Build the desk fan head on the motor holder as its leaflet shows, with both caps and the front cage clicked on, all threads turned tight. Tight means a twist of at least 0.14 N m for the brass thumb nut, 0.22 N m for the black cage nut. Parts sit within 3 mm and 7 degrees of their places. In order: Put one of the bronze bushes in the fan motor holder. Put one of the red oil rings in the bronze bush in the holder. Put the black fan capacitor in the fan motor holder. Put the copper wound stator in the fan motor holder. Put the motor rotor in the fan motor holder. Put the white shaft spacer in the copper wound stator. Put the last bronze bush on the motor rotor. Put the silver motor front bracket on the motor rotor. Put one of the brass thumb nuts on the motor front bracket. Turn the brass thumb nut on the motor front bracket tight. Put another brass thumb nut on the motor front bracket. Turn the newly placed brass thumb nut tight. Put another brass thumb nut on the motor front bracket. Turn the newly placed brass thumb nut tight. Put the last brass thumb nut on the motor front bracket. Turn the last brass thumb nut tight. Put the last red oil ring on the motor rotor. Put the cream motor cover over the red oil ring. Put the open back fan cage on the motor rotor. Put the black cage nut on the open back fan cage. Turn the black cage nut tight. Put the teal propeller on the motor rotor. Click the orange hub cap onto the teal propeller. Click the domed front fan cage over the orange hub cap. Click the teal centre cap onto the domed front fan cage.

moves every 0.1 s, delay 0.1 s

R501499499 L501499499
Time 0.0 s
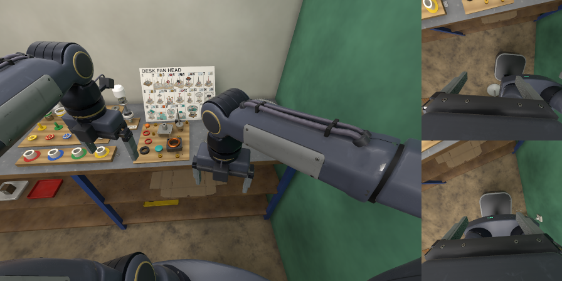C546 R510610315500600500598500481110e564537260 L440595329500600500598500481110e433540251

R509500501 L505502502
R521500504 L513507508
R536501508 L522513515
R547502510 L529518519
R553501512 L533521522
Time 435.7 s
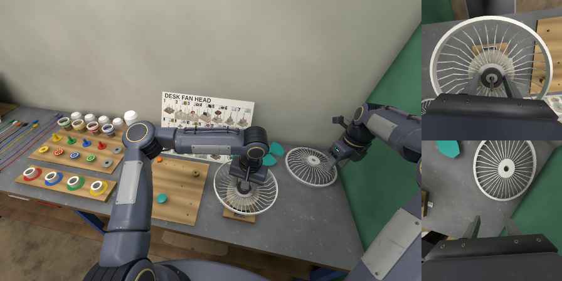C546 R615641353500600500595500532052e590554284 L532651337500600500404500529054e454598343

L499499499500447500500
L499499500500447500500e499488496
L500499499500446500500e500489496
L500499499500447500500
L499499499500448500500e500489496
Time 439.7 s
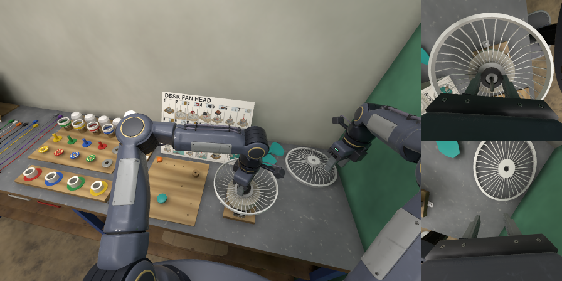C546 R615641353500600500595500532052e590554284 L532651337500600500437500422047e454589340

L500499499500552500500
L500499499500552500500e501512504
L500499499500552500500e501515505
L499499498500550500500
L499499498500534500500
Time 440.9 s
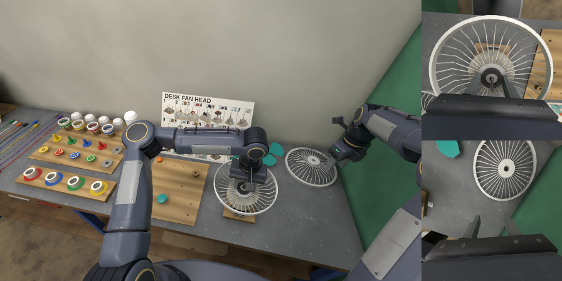C546 R615642353500600500595500532052e590554284 L532651337500600500403500523049e454597343

hold
hold
hold
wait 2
L500499499501477500500e500497499
L500499499501454500500
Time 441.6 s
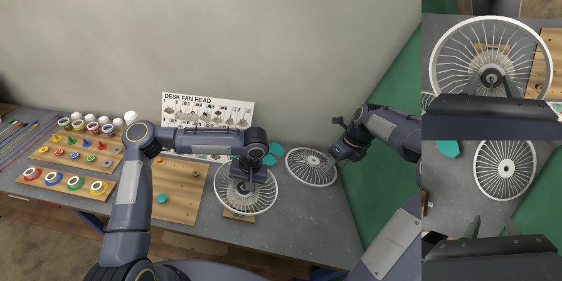C546 R615642353500600500595500532052e590554284 L532651337500600500403500525054e454597343

L499499499500445500500e499490497
L499499500500444499500
L499500500500442499500e499489496
L499497499500446500500
L499486499500462500500e501487495
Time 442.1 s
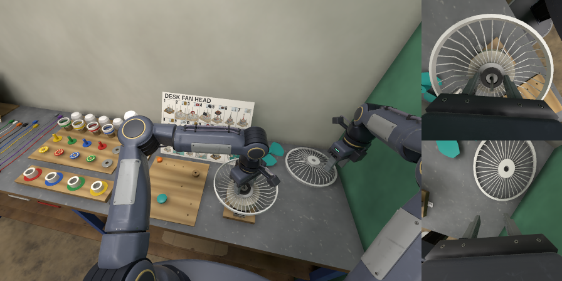C546 R615641353500600500595500532052e590554284 L532651337500600500423500436054e454591341

R498499501 L500474499500479500500e500487495
R491501509 L499466499500487500500
R482504520 L497465500500488500486
R474507530 L488471505500488500500
R469510536 L477479512500488500500
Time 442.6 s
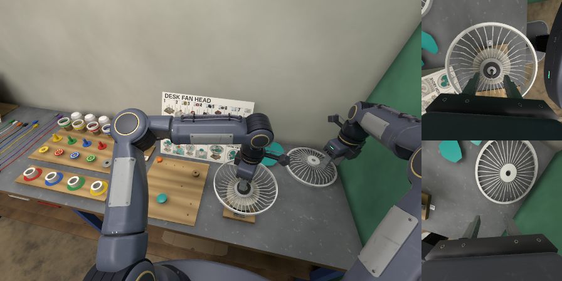C546 R611642357500600500595500532052e588555288 L532638337500600500459500409054e453582338

R466511539 L465487520500486500500e469495493
R465512540 L457491525500483500500e462497492
R465512539 L454495525500482500500e462496489
R465514539 L453496526500482500500e463496487
R466516539 L454497526500482500500e466498486
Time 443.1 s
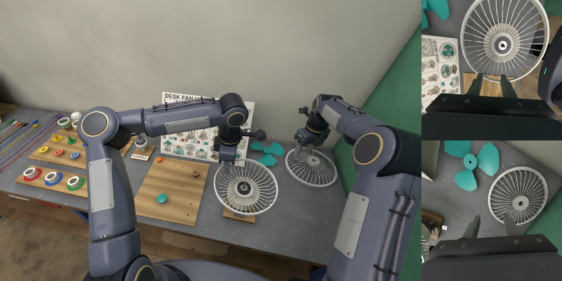C546 R594649378500600499595500532052e581567304 L514631347500600500486500401040e437578332

R468517538 L455497526500482500500e470498486
R468521538 L453498527500482501500e472499486
R471524536 L453499527500482501500e475499486
R478528526 L454500526500482500500e478500487
R486528515 L454501526500482500500e480502488
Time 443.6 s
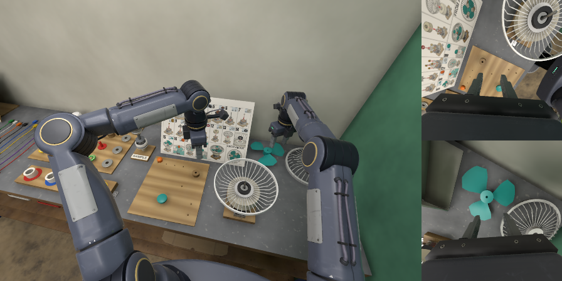C546 R577659398500600499595500532052e570591321 L489630362500600500520500402040e421577324

R494520507 L454503526500482501500e484503491
R499511501 L455506525500482501500e486505493
R501505499 L455510526501482500500e486508495
L456515525501482500500e488510498
L459521524500482501500e490513501
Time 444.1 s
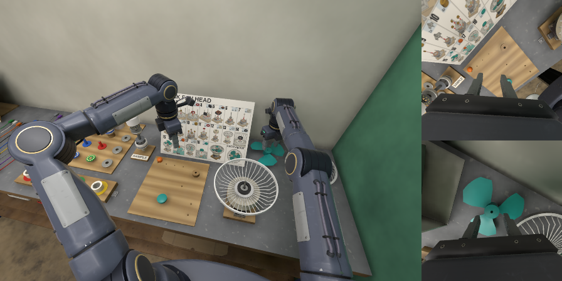C546 R573669403500600499595500532052e567603325 L465633376501600500551500414040e411578318

L461527522500482501500e491515502
L467534519501482500500e492518504
L472540516501482500500e492521505
L480544511500482500500e494522507
L486548508500482501500e495523507
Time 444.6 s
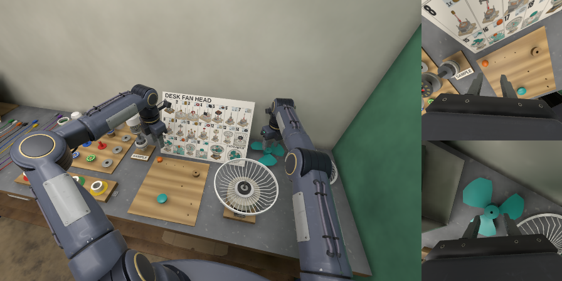C546 R574669403500600500595500532052e567603325 L445649388500600500576500435040e406586319

L493543504501486501500e497521507
L497535501501489500500
L500523499501493500500
L501512499
L501504499500500500500
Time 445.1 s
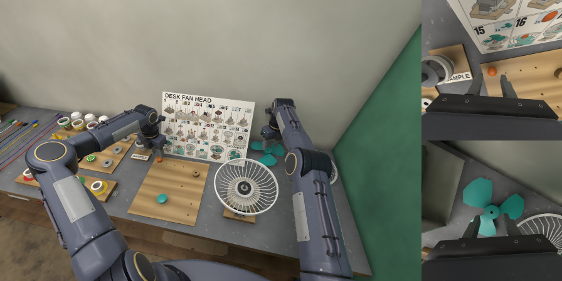C546 R574669403500600500595500532052e567603325 L441670390500600500589500455040e404596322

hold
hold
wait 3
R501499497 L502498498
hold
R500499497
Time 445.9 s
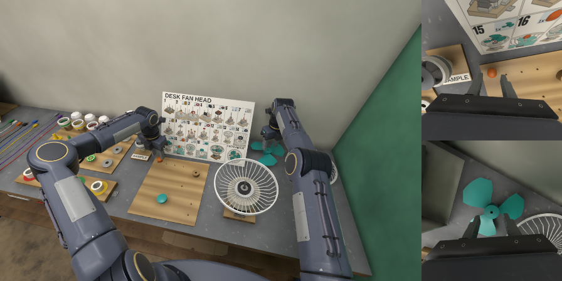C546 R574669403500600500595500532052e567603325 L441671390500600500589500455040e404596322

hold
hold
R501509497
R501518497
R501519497
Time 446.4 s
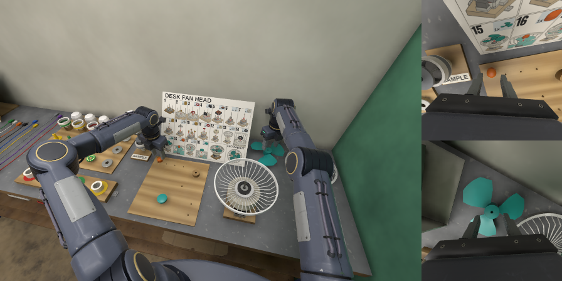C546 R573670403500600500595500532052e568602325 L441671390500600500589500455040e404596322

R500513498
R500506498
hold
hold
hold
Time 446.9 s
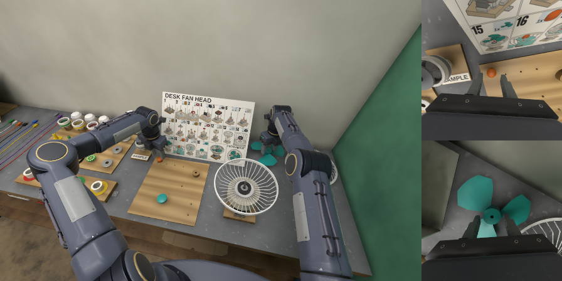C546 R573676402500600500595500532052e568604325 L441671390500600500589500455040e404596322

R501499498500500500460
R501499498500500500460
R500499498500500501460
R500499498501500501460
R501499498501500500490
R501499498500500500490
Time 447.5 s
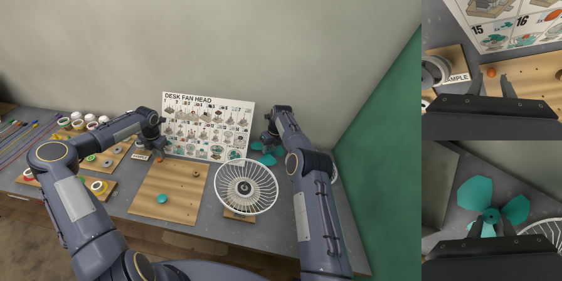C546 R574676402500600500595500532039e568604325 L441671390500600500589500455040e404596322

R500499499500500500490
hold
hold
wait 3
R500485496500501500500
R500469494500502500500
